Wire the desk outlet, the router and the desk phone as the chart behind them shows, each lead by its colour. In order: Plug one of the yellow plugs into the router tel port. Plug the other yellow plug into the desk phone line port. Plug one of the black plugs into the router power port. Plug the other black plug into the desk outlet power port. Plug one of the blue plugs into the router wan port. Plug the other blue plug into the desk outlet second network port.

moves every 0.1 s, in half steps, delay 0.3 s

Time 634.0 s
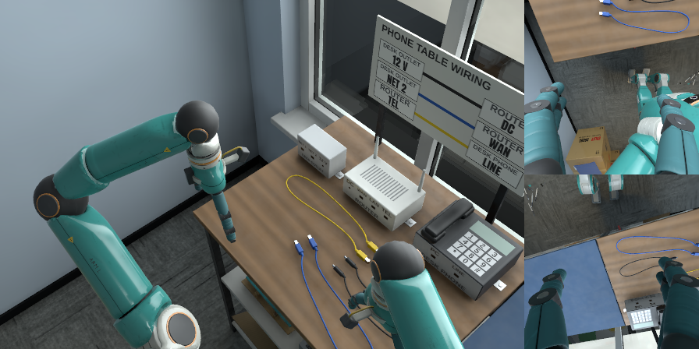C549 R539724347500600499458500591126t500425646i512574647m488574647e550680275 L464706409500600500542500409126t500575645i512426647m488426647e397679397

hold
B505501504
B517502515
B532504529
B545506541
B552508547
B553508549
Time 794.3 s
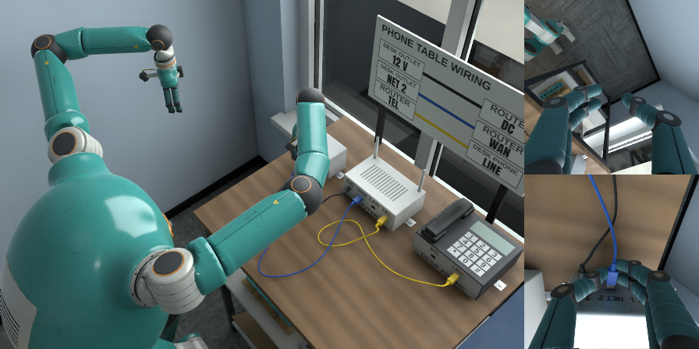C549 R513782504501600508425496566007t500488645i512512647m488512647e509726427 L418761552500600500494500600027t500523646i512478647m488478646e343703545

R495506497519502483500
R497504498513500489500
R497502498506500494500
hold
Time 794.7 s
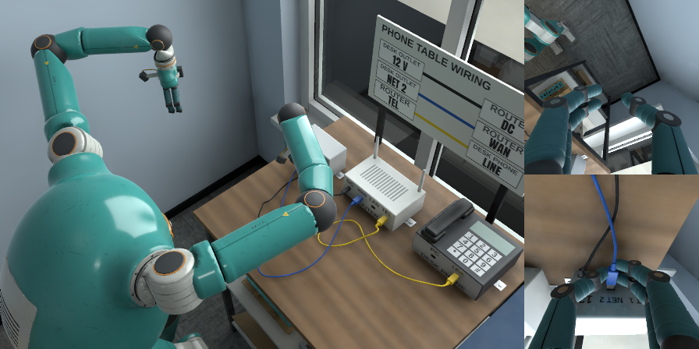C549 R513783504517596523425497566007t500488645i512512647m488512647e515726417 L418761552500600500494500600027t500523646i512478647m488478646e343703545

hold
hold
R504498505495502502500
R505498507490504506500e488490521
R505498507493504505500
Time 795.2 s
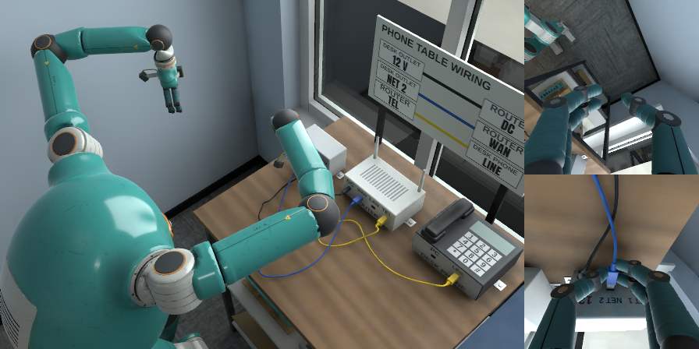C549 R512783503519595525425498566007t500488645i512512647m488512647e515726416 L418761552500600500494500600027t500523646i512478647m488478646e343703545

R507498508
R508500507
R510500508
hold
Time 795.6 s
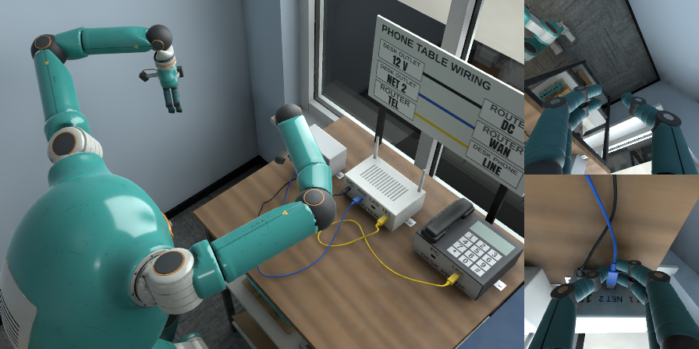C549 R513783505517597520427499568007t500488645i512512647m488512647e513725420 L418761552500600500494500600027t500523646i512478647m488478646e343702545

R505500503
hold
hold
R509500505t500524487i500480490m500479490
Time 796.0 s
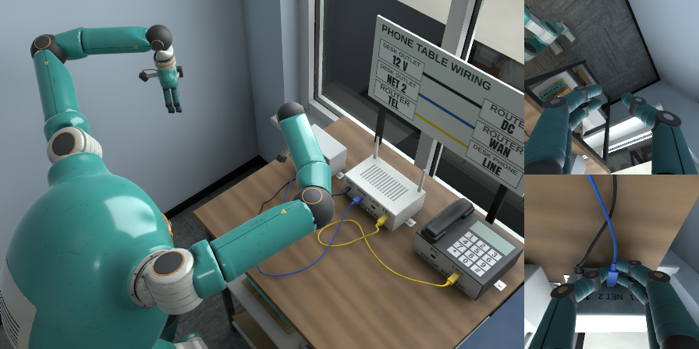C549 R514783505517597519427499568007t500488645i512512647m488512647e513725420 L418761552500600500494500600027t500523646i512478647m488478646e343703545

R511500509t500525486i500479490m500478490
R513498510500500500500
R516498511
R518498512
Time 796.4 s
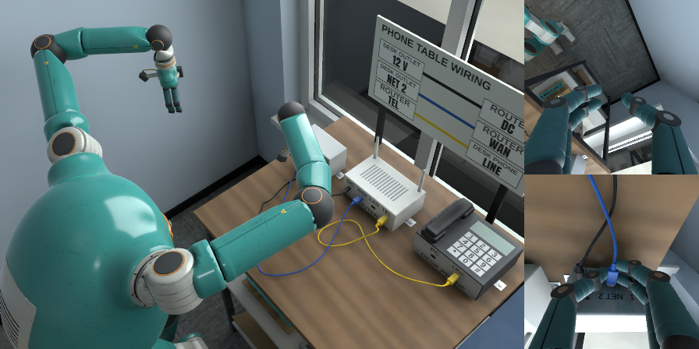C549 R515783506516597519427499568007t500488645i512512647m488512647e513725421 L418761552500600500494500600027t500523646i512478647m488478646e343702545

R516500511
R515500511
hold
hold
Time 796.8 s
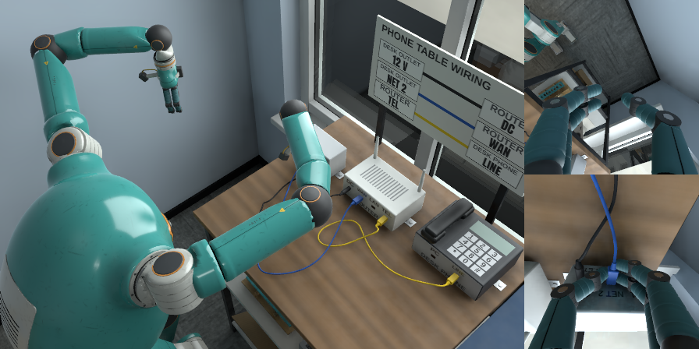C549 R516783507516597518426499568007t500488645i512512647m488512647e512725422 L418761551500600500494500600027t500523646i512478647m488478646e343703545

R510500506
R505500503
R501500498
R497500496
hold
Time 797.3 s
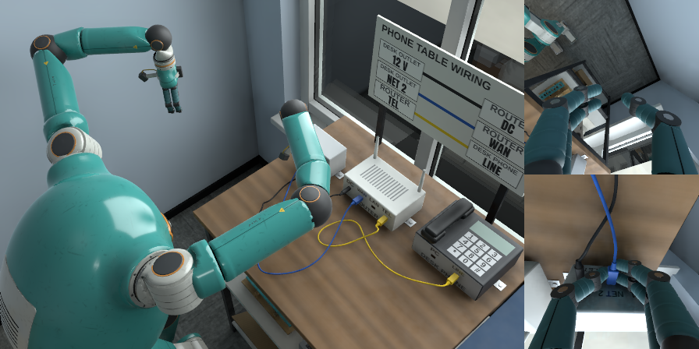C549 R516783506516597519426499568007t500488645i512512647m488512647e512725421 L418761552500600500494500600027t500523646i512478647m488478646e343703545

hold
R500498500
R500496500t500516491i500487493m500486493
R499490497t500498498i500503498m500502498
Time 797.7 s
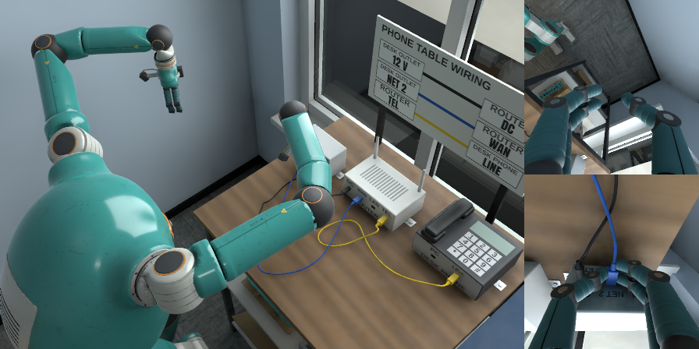C549 R516783506516597519427499568007t500488645i512512647m488512647e513725421 L418761552500600500494500600027t500523646i512478647m488478646e343703545

R494482494499500502500t500485501i500514500m500514500
R479468484498502503500t500483502i500516501m500515500
R464456471495504504500t500484502i500514501m500514501
R447454459492506507500t500493500i500507500m500506500
R436454451490510510500t500499500i500502500e505464482
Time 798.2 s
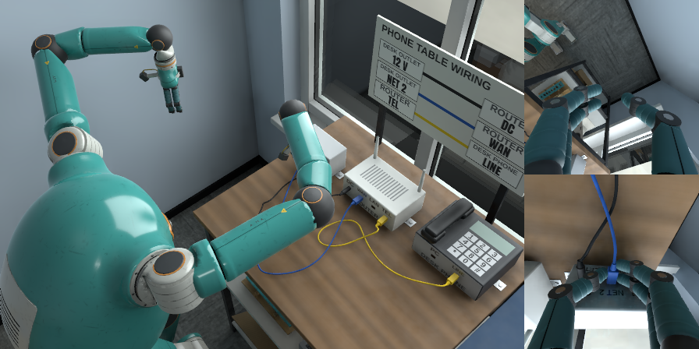C549 R514779505515597519427498568027t500477645i512521646m488522647e513724420 L418761552500600500494500600027t500523646i512478647m488478646e343702545

R426454443487510511500
R422454438486510513500
R421456440485512515500
R425460442485512515500
